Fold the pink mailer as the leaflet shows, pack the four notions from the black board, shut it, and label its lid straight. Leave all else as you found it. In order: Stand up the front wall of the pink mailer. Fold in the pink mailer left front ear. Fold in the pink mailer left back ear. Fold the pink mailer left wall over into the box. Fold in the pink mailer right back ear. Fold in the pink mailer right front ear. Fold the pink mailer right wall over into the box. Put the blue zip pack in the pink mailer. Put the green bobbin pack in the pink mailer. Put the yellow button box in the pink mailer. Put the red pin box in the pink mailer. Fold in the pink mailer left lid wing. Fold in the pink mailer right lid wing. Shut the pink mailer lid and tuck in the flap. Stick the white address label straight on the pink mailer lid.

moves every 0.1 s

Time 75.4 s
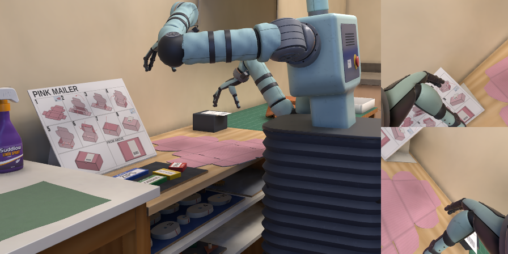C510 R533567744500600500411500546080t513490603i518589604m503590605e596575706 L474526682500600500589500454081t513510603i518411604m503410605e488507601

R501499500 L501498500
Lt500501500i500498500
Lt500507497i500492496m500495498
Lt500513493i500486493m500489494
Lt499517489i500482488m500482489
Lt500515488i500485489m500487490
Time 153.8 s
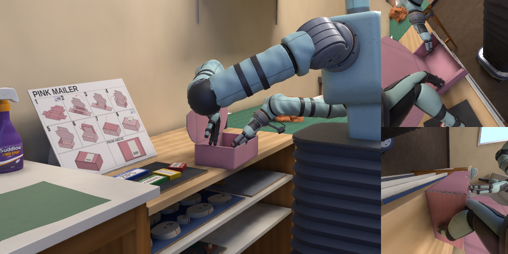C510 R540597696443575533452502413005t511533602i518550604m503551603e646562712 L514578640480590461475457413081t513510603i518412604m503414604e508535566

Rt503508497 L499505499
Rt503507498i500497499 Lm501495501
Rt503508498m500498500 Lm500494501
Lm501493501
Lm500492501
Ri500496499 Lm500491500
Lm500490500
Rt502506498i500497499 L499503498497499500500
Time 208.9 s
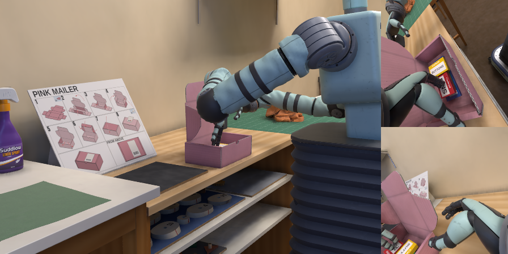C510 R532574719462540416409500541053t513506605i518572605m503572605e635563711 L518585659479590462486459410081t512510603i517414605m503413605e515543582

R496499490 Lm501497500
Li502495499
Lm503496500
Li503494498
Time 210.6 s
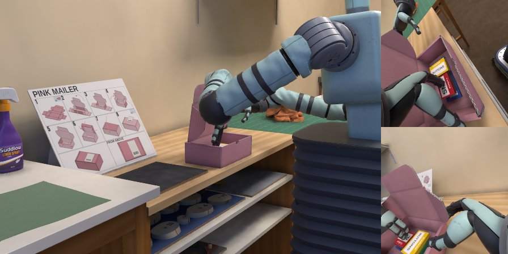C510 R538574707457547423412497547055t513506605i518575605m503573605e648567706 L519585659480592467486464408081t512510603i517413605m505412605e515544581

R507498472513507500500i500496500e515513477 Lm498492499
R499497471512509500500i501494500 Li506488495
R491497472510510499500i501493500 Lm498492499
R484498476509511498500i501494500
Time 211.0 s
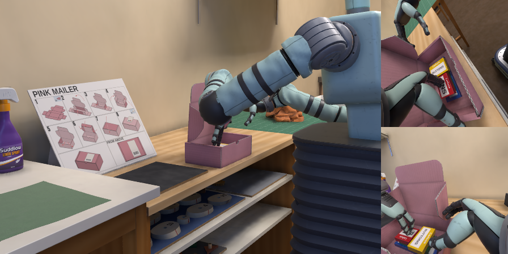C510 R540574694447561441420487559053t513506605i517573605m503572605e650573694 L519585659480592467486464408081t512510603i518409603m503411605e515545581

R479499481509512498500i501496500 Lm499492500
R475500486509513498500
R473501491508513498500i501500501e471507471 Li504494497
R472501498507512499500e474502486 Li504495498
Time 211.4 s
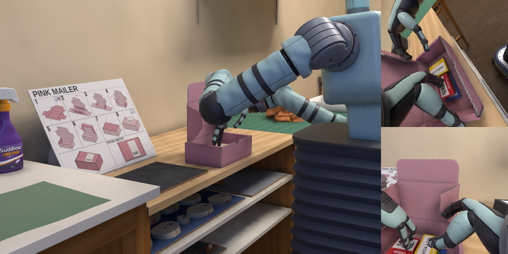C510 R530574688439569461432480571051t513506605i518568605m503572605e639579678 L519585659479592467486464408081t512510603i520407603m503412605e515545581

R474501504506511500500i501503501e477499494 Li503497498
R477501506503510500500i500504500e480498499 Li502498499m500491500
R483500505501507500500m500501500e485498501 Li502499499
R491500503m501502500e492499501 Li501501500
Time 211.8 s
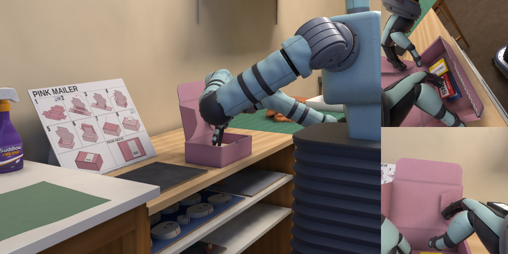C510 R521574690434570473443476578052t513506605i518571606m503570605e631578677 L519585659480592467486464408081t512510603i520406602m503412605e516545581

R504500497m501503500e505500502 Li501502500m500490499
R519500488i499502500e521502504 Li501503501
R530500480500500500500m501503501e532501508 Li500504502
R535500477m500501500e535500507 Li500507503m501488499
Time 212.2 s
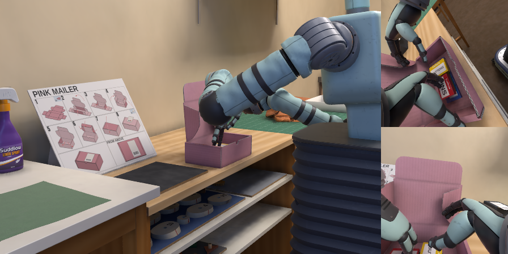C510 R528574685433570475444475579054t513506605i517572606m504573605e639578678 L519585659480592467485464408081t512510603i520407602m503413606e516545581

R528500481e528500499 Li499510503
R513501491m499499500 Li499512503m501488498
R503501498 Li499514504
Rm500499500 Li499515504m502486497
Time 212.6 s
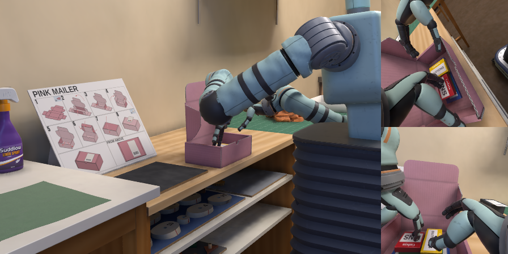C510 R536574680433570475444475579054t513506605i517573606m503573605e646578678 L519585659480592467486464408081t512510603i519410603m502414606e516545581

Li499516504
Li499517504
Lm502485497
R499500500 Li500511502m502485497
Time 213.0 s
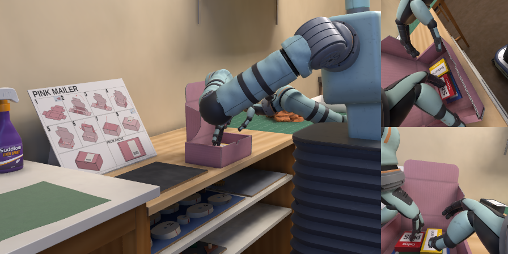C510 R536574680434570475444475579053t513506605i517573606m504572605e646578678 L519585659480592467486464408081t512510603i517422607m503412605e516545581

hold
Li500490499m503486498
R499500501 Li500486498
Li500487497
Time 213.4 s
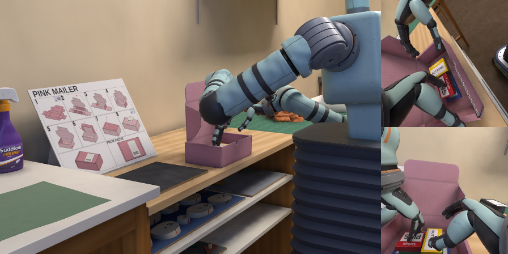C510 R536574680434570475444475579053t513506605i517573606m504572605e646578678 L519585659479592467486464408081t512510603i517422607m503410604e516544581

R499499501500500499500t500501500i501499500m500498500 L499509498i501487496
R502487497503498498500t500507500i501494500m500492500 L498498498i501487496
R503472494506496496500t500511500i500490500m500488500 L498485497i501488496m502488499e495491505
R495465495511493493500t500511500i500489500m500489500 L507471492i500497499m501492499
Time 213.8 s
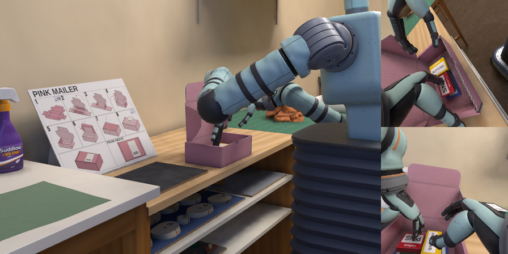C510 R536569679437574476441474576043t513511605i518568606m504566605e643579679 L518583658480591464486461409081t512510603i518408603m505400603e514543581

R487464495516489491500t500505500i500495500m500495500e454492520 L517464485499499499500i500502501m499507502
R483463495518487489500t500504500i500495500m500497500e446483531 L513473479502494494500i500504502m498512502
R481464496519488488500t500501499i500497499e443477530 L502487476505488489500m498511501
R477464495518490488500t501511498i500490498m500495499e439472522 L493497474508485486500
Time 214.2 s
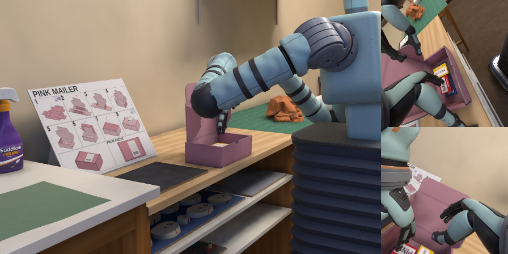C510 R530553678453587488424467556029t513518605i518560606m504560605e621572689 L523572650490594466491466407081t512510603i518411604m504408605e511539573

R473464492516492488500t500501500i500498500m500499500e437464520 L488502472509483484500
R469463488513496488500t501510498i500494499m500497499e435455515 L485505471510482483500
R465463486511500488500t499497501i500504501m500502501e435448507 L482506472510482483500
R462467487509502489500m500502500e444444505 L478507471510482484500
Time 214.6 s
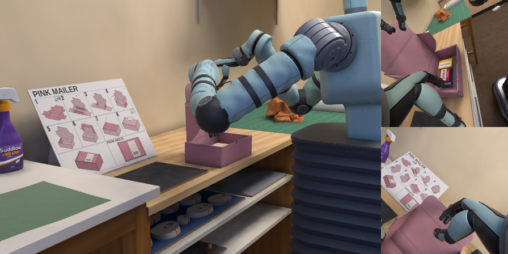C510 R518540674468595502415471544019t513524604i518555605m504557605e592553695 L518574640518596480507479403081t512510603i518411604m503410605e515545553

R462474491506503492500i500504501e457444507 L474508471510482484500
R467489499503503496500m500501500e476459509 L471509474510483484500
R475505506501501499500t500499500e491479508 L470510480510483483500
R486517506e502497507 L469509498507485482500
